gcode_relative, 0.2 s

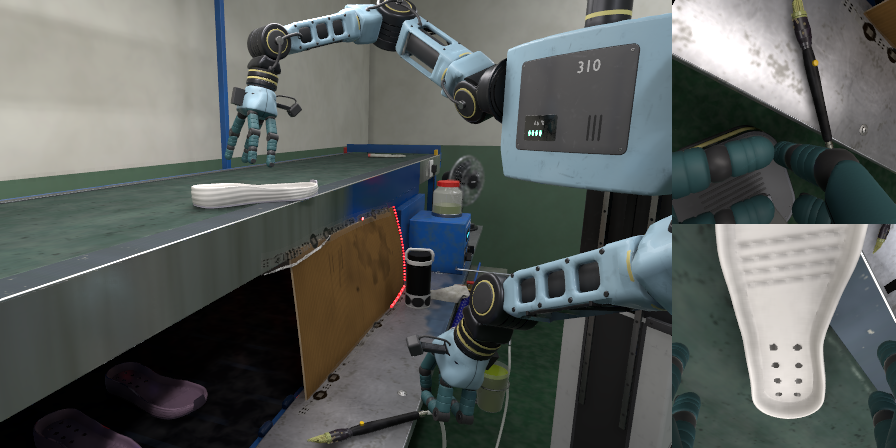R 512 -395 1165, 22 3 -97, -14 99 0, 112, tips 18 -67 131, 19 66 131, -19 66 131, -19 -66 131. L 331 -17 815, 14 -49 -86, -29 -85 43, 0, tips 1 0 132, 19 -13 106, -19 -13 105, -19 12 106. Camera 718 503 1220, -39 -90 -21, -92 40 0

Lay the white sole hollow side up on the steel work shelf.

T1 G91 G1 X3.1 Y0.1 Z-19.8
